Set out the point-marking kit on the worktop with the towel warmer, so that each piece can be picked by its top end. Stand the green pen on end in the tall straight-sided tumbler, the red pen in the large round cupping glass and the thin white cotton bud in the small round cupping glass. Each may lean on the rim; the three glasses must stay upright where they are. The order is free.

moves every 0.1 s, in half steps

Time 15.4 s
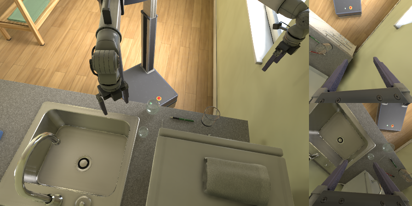C559 R475661345500600500581500558080e474598370 L646661405500600500581500558080e632598426

R500498502 L500498502500500500460
R487498509500502500500 L486498495496502500460
R464498518500506500500 L463498484490506499460
R436498532500512500500 L434496473484510496460
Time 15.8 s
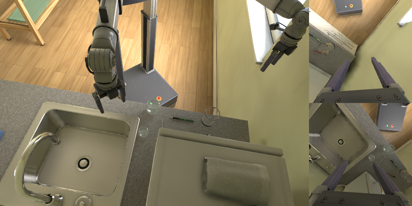C559 R470661347500600500583500556080e471598372 L641661403501600496583502556064e628598426

R417498542500516500500 L409494465480512496460
R406498553500518500500 L396492459478514496460
R406498557500518500500 L396490457478516496462
R409498561500518500500 L398490457478516496500
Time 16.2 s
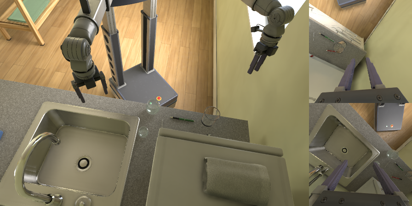C559 R451661358501600500590499544080e456598381 L620660394503598480589506546028e609598428

R411498563500518502500 L396488459480516496500
R415498568500518502500 L395488461482516496500
R418498570500520500500 L395488463483516494500
R422498574500520500500 L395486463484516494500
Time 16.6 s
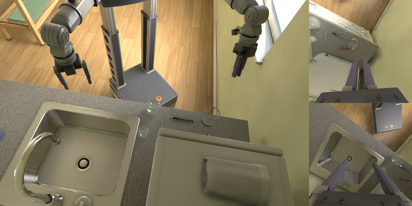C559 R433661372501600500595499531080e441598395 L597658385504595468594508534013e589598429

R424498579500520502500 L393486465484514496500
R427496581500520502500 L397486465484514496500
R431498585502520500500 L395486467486516495500
R437496588502520500500 L395486469486516495500
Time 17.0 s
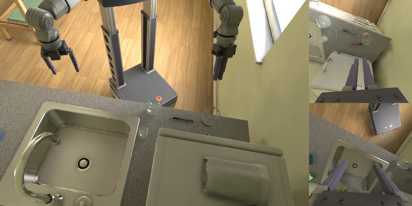C559 R418661389501600500599499517080e429598410 L575655377503591458597507523013e570598428

R440498590500522502500 L393486469486516495500
R446498593500522502500 L395486469486516495500
R452498596500522500500 L395486469488516495500
R456498598502522500500 L394486471488516495500
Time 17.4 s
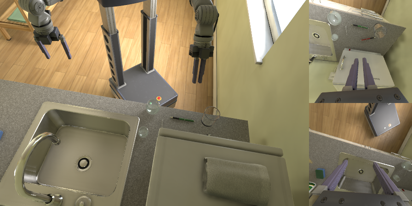C559 R406661409501600499600499501080e420598428 L552652371502586450599504511013e551598427

R459498600502522502500 L394484471488518495500
R468498593500520502500 L404484474488516495500
R477498584500518500500 L416486477490512497500
R485498567502516500500 L435488483492510497500
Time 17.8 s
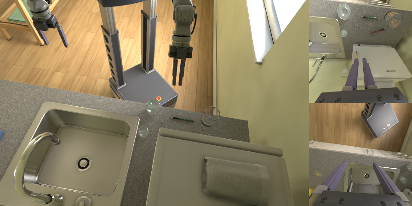C559 R399661428501600499599499486080e416598445 L532650365499582443600501501013e535598426

R491498549502512500500 L453490487494508497500
R497498530 L473494493496506500500
R501498514500502502500
L500498500
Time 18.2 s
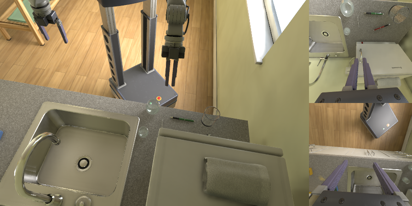C559 R398661433500600500598500482080e416598452 L526649364498581441600500497013e530598425

hold
hold
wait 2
R504498500 L506498503
hold
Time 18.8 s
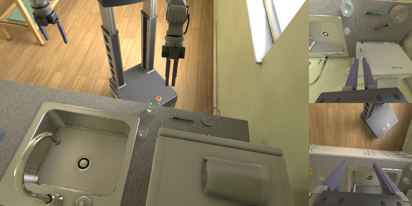C559 R398661433500600500598500482080e416598451 L526649364498581441600500497013e530598425

hold
hold
R504500502 L502500500
R504506502 L502506500
R502514500e498516498 L502514502e498516500
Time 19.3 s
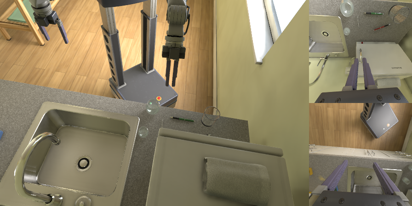C559 R399662433500600500598500482080e416599452 L527650364498581441600500497013e530599425

R502522500e498524498 L502522502e498524502
R502530500e498532498 L502532500e498532500
R502538502e498540500 L502540500e498540498
R502546502e498544500 L504546500e498544498
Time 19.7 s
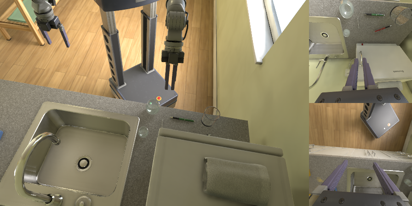C559 R398668433500600500598500482080e416605451 L527656364498581441600500497013e530605425

R502552500e498546500 L504552502e498546496
R502556500e498546498 L502556502e499546494
R504556500e500546498 L502554500e499546494
R504556502e500546500 L502554500e498546496
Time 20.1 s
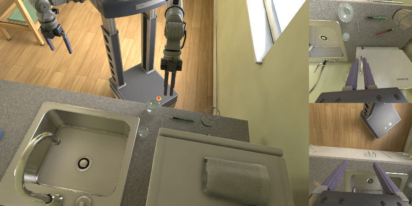C559 R398678433500600500598500482080e416615451 L527667364498582443600500497013e530615425

R502554502e498544500 L504550502e498544500
R502556500e498544498 L504552502e498544500
R502556500e498544498 L502552502e498544498
R502556500e498544498 L502552500e498544498
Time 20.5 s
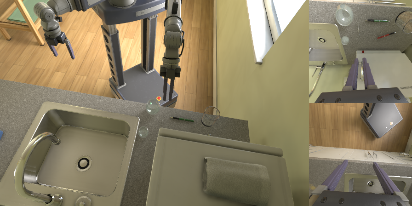C559 R398688433500600500598500482080e416625451 L527677364498582443600500497013e530625425

R502556502e498546500 L502552500e498546498
R502556502e498544500 L502552500e498544498
R502556500e498544498 L502552500e498544498
R502558500e498546498 L502552502e498546500
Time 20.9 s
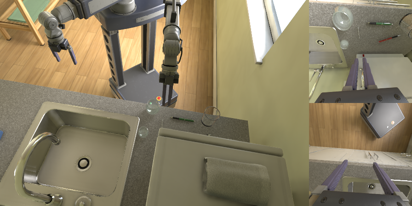C559 R398698433500600500598500482080e416635451 L527687364498582443600500497013e530635424

R502558500e500546498 L502552502e498546500
R502558502e500546500 L502552500e498546498
R502558500e500546500 L502552500e498546498
R502558500e500546498 L504552500e500546498
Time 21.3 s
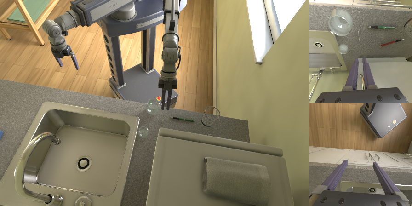C559 R398708433500600500598500482080e416645451 L527697364498582443600500497013e530645424

R502556500e500544498 L504550502e500544500
R502554502e500544500 L502550502e498544500
R502556502e500544500 L502550500e498544500
R502556500e500544500 L502550500e498544498
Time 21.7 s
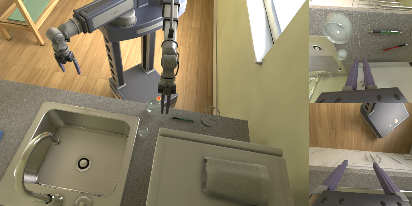C559 R398718433500600500598500482080e416655451 L527707364498582443600500497013e530655425

R502554500e500544498 L502550500e498544500
R504556500e500546498 L502552502e498546500
R502556502e500546500 L502552502e498546498
R502556500e498544500 L502550500e498544498
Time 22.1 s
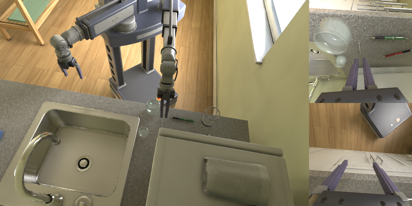C559 R399727433500600500598500482080e416665451 L527716364498582443600500497013e530665425

R502554500e498544498 L502548500e498544500
R502548500e500546498 L502544500e500546504
R502540502e498544500 L502536502e499544506
R502528502e498530500 L502526502e500530504
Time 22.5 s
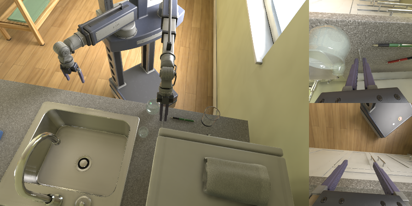C559 R398738433500600500598500482080e416675451 L527726364498581442600500497013e530675425

R502516500e498518498 L502516500e498518502
hold
hold
hold
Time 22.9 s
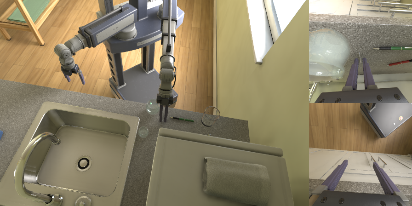C559 R398740433500600500598500482080e416677451 L527728364498581441600500497013e530677425

R502498502
hold
hold
L502506502506500499500
L500516502514500499500
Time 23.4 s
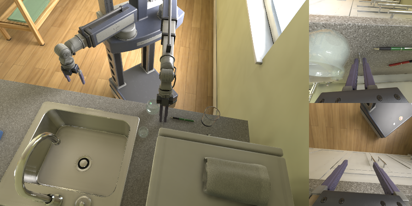C559 R398740433500600500598500482080e416677451 L527729364499583444600500497013e530677425

L498518500516500500500
L500514500514500499500
L502508502
L502502500504500500500
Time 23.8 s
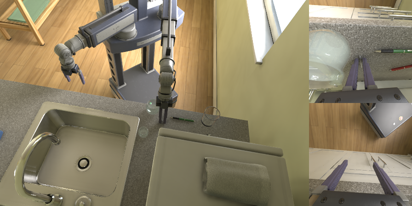C559 R398740433500600500598500482080e416677451 L526732364499587451600500497013e529677420

hold
L502500500500500500487
hold
L502498502
hold
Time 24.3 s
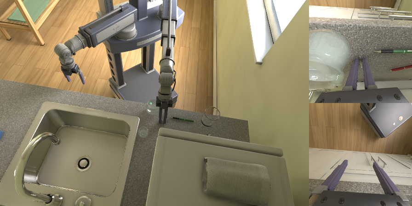C559 R398740433500600500598500482080e416677451 L526732364499587451600500497013e529677419

hold
hold
hold
hold
R502496500 L502496500
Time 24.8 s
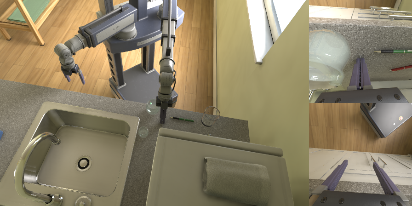C559 R398740433500600500598500482080e416677451 L526732364499587451600500497001e529677419

R502486500e498488498 L502486500e502488500
R502468500e498472498 L502468500e502472500
R502452500e498458498 L502452500e502458502
R502442502e498454500 L502444502e501454506
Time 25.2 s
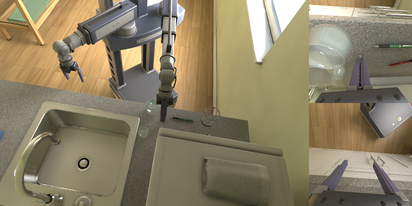C559 R398734433500600500598500482080e416672451 L526725364499587451600500497001e529672420

R502440502e498454500 L502442502e501454506
R502444500e498456500 L502448500e502456502
R502454500e498458498 L502458500e501458494
hold
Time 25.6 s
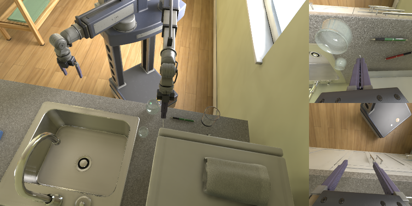C559 R398724433500600500598500482080e416662451 L526716364499587451600500497001e529662420

hold
hold
L494498495501490514500
L489496489501476528500
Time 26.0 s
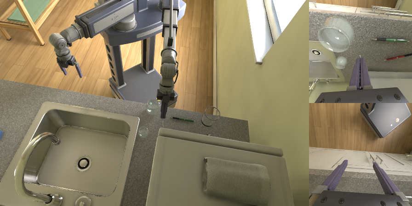C559 R398724433500600500598500482080e416662451 L525716363495587451600506502001e530662419

L484496484504462543500
L478494480509454551500
L476492477510450555500
L476488477512450558500
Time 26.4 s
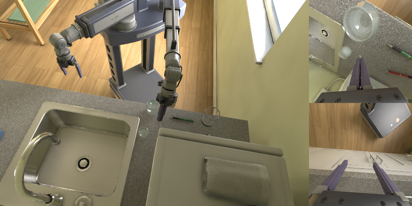C559 R398724433500600500598500482080e416662451 L520715359480585452585540535001e533662414

L474484477516450558500
L476482477518450556500
L476480477520452556500
L476476479524454557500
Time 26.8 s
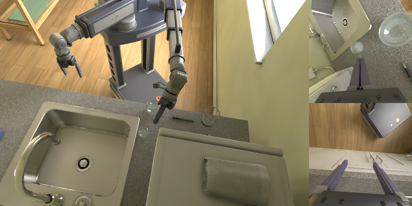C559 R398724433500600500598500482080e416662451 L515712354462580453544560567001e538662409

L476474477526454557500
L476472477528454555500
L476470479530456555500
L474468481533458554500
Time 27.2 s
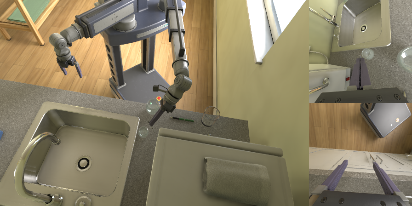C559 R398724433500600500598500482080e416662451 L509706349446571455495551586001e542662403

L472472483537458552500
L469478487543458549500
L468488495542464537500
L470498501542472526500
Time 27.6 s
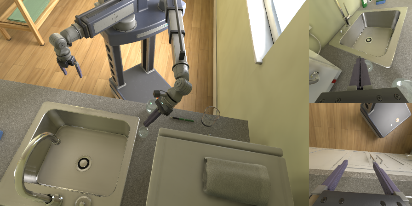C559 R399724433500600500598500482080e416662451 L502703347437566459459517590001e542662398

L478504504534478518500
L486504503525484511500
L494502503514492503500
hold
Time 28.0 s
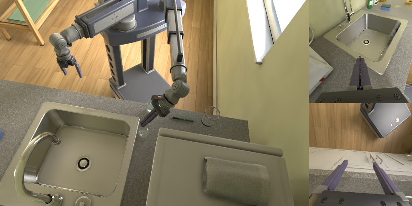C559 R398724433500600500598500482080e416662451 L499705347437568463450500587001e539662395

L502498502500500500500
hold
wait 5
R502502500 L502502500
R502514500e498518498 L502516500e498518500
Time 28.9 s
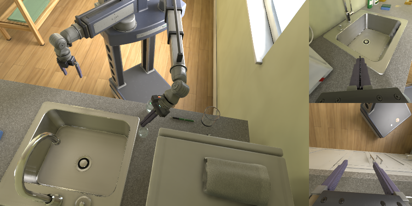C559 R398725433500600500598500482080e416662451 L499705347437568463450500587001e539662395

R502532502e498534500 L502532500e498534500
R502546502e498544500 L502546502e496544500
R502550500e498546498 L502552502e496546500
R502548500e498546498 L502546502e498546500
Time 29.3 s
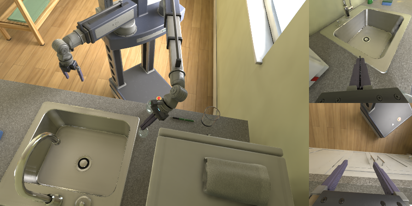C559 R399734433500600500598500482080e416670451 L499715347437569464450500587001e539670395

R502538500e498540498 L502536500e502540500
R502518502
L502502500
hold
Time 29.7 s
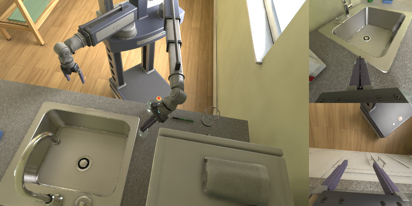C559 R399738433500600500598500482080e416675452 L499718347437568463450500587001e539675395

hold
hold
L502498502500500500529
hold
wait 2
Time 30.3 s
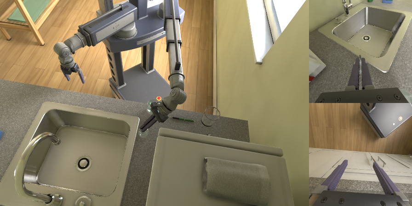C559 R399738433500600500598500482080e416675452 L499718347437568464450500587005e539675395

hold
hold
hold
hold
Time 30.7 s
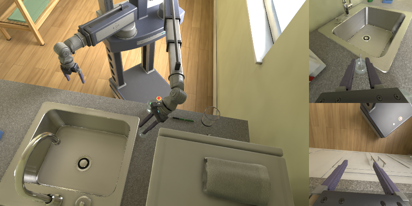C559 R399738433500600500598500482080e416675452 L499718347437568464450500587030e539675395

L506494503498500502500
L515486508495500508500
L527480515489502507500
L536480522480508502500
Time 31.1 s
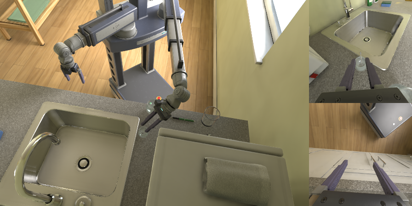C559 R399738433500600500598500482080e416675452 L503716349434564461451504587030e543675398

L538490524471516489500
L538506522461526470500
L534516518454532455500
L533522513453534447500
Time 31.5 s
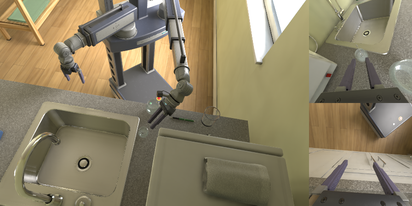C559 R399738433500600500598500482080e416675452 L510717353442567454474539589030e546675406

L529522511458534443500
L529522509460534442500
L529518507464536440500
L527516507468538440500
